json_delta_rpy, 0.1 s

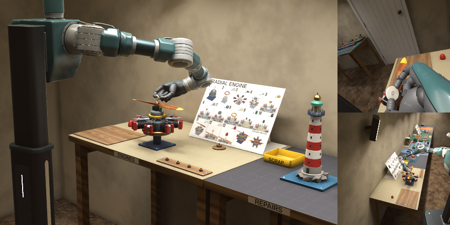R 467 -201 1010, -81 28 -51, 33 95 -1, 11, tips 18 28 107, 18 64 107, 6 44 64, -10 41 57, -22 40 52. Base. Camera -1374 -1300 1433, 85 48 -22, 49 -87 0

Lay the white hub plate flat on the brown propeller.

{"arm": {"position": {"x": -0.2, "y": 0.1, "z": 0.6}, "rotation": {"roll": -0.2, "pitch": -1.3, "yaw": 2.7}, "grip": 0.00}}
